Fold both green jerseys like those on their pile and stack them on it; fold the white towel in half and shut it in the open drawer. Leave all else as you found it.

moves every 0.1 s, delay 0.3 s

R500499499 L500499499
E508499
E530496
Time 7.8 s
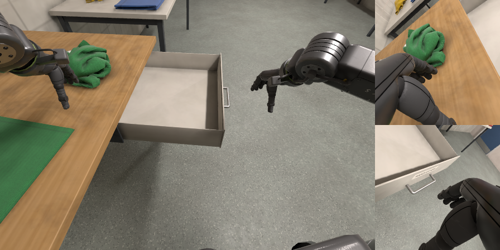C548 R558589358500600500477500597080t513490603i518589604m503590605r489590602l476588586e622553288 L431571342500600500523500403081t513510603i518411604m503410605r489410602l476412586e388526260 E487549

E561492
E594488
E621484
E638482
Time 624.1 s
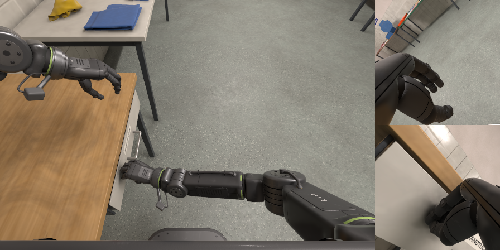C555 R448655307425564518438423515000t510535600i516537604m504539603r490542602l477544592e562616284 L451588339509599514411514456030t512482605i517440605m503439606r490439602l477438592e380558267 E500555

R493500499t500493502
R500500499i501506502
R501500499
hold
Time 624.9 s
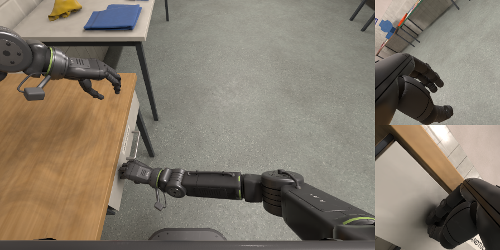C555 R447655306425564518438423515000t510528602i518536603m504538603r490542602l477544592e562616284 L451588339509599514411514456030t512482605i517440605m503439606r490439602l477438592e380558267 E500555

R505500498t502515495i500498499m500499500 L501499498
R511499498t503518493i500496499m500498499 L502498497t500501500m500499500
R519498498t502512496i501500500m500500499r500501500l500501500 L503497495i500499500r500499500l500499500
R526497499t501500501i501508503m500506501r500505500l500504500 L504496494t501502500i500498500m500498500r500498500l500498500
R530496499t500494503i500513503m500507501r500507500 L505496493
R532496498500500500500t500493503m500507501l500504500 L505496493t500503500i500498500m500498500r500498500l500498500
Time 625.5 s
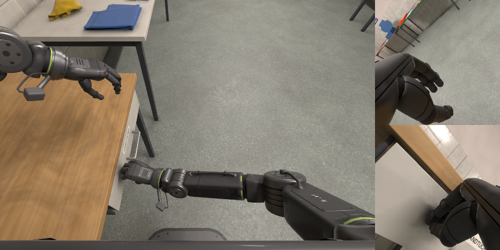C555 R450655306426564518437423515000t511535600i519536603m503539604r490542602l477544592e564616283 L451587339509599514411514456031t512482605i518439605m503439606r490438602l477437592e380558267 E500555

R532495498t500491502i499510500m500508500r500506500l500505499 L504496493m500498500l500498500
R531494498t501496501i500508501m500504500r500502500l500504500 L504496493t500503500i500498500m500498500r500498500l500498500
R530492498t501494501i499509500m500507500r500506500l500508500 L504496493t500503500i500498500m500497499r500498500l500497500
R529491497499500499500t501497501i499504499m500503500r500503500l500505500 L503496493i500498500r500498500
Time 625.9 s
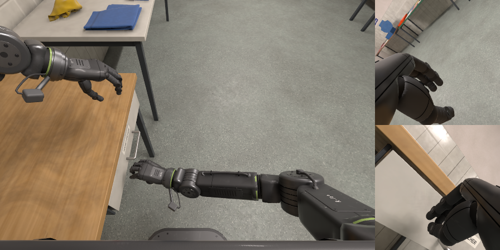C555 R461653306426565518437424515006t511529603i519547607m503548605r490549602l477549592e575614283 L452586336509599514411514456036t513485605i518436605m503437606r490436602l477434592e379558266 E500555

R529489497t501494501i499506499m500507500r500507500l500507500 L503496493t500503500i500497500m500497500r500497500l500497500
R528488498t501498501i499501499m500503500r500502500l500503500 L503496493i500497500r500497500
R528486498500499499500t501494500i499506499m500506500r500506500l500506500 L504496493t500503500i500497500m500497500r500497500l500497500
R527485498t500498500i500502499m500502500r500502500l500502500 L503496494i500497500r500497500
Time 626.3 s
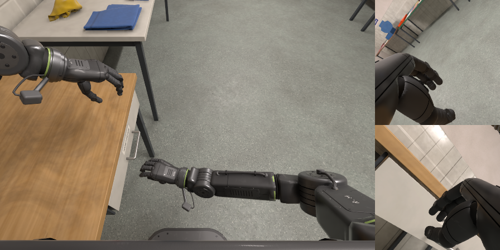C555 R471651305427566518436424516018t512524604i518555606m503554605r490555602l477556592e585611282 L453585334509599514411514456041t512487605i518434605m503434605r489434602l477431592e379557266 E500555

R527484498500499499500t500494500i500507499m500506500r500507500l500506500 L503496494t500503500i500497500m500497500r500497500l500497500
R526483497499500499500t500498500i500502500m500503500r500503500l500502500 L503496493t500503500
R526482497499500498500t500493500i500507500m500507500r500507500l500507500 L504496493t500503500i500497500m500497500r500497500l500497500
R525480497t500497500i500502500m500503500r500502500l500503500 L503496494t500503500
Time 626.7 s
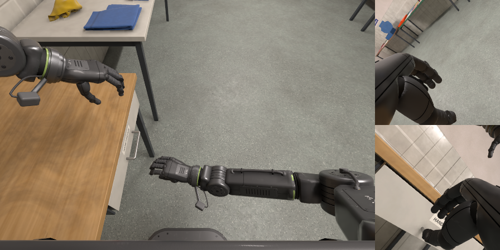C555 R481646305427567517435425515027t513520604i518559605m503559605r490559602l477561592e595606281 L454584333509599514411514456047t512490605i518430605m503431605r489430602l477428592e379557265 E500555

R524479498500500498500t500493500i500507500m500507500r500507500l500506500 L503497494t500503500i500497500m500497500r500497500l500498500
R524478498500500498500t500497500i500502500m500502500r500502500l500502500 L503497494t500503500i500497500m500497500r500497500l500499500
R523477497t500493500i500507500m500507500r500507500l500505500 L503496494t500503500i500497500m500497500r500497500l500498499
R522475497499500498500t500498500i500502500m500502500r500502500l500503500 L502496494t500503500i500497500m500497500r500497500l500498499
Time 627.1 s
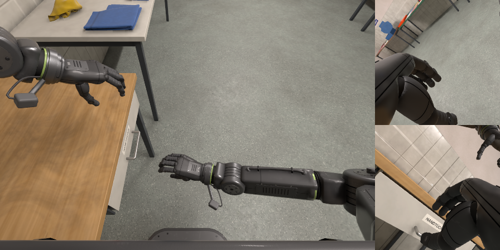C555 R490639305429568517434427516038t512514604i518565605m503565605r489565602l477567592e604600279 L455583331509599514411514456053t512494605i518428605m503428605r489427602l477425592e378556264 E500555

R521474497499500498500t500493500i500507500m500507500r500507500l500505500 L502496495t500503500i500497500m500497500r500497500l500497499
R520473497499500497500t500498500i500502500m500502500r500502500 L502496495t500504500i500497500m500497500r500497500l500497499
R519472497t500493500i500507500m500507500r500507500l500506499 L502496495m500497500r500497500
R518471497500499497500t500498500i500501500m500501500r500502500l500502499 L502496495t500504500i500497500m500497500r500497500l500498499
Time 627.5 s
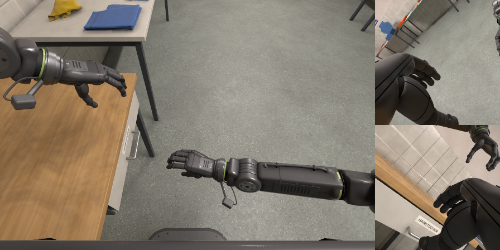C555 R497632304431570517432429517047t512509604i518569605m503570605r489570602l477571592e610595277 L455582329509599514411514456059t512496605i518424605m503425605r489424602l477423591e378556264 E500555

R516472497500499497500t500493500i500507500m500506500r500507500l500506498 L501497495
R514474497499500497500t500498500i500502500m500502500r500501500l500502499 L501497495i500498500m500498500r500498500l500498499
R510479497t500494500i500506500m500506500r500505500l500506498
R507484497i500503500 L501498497
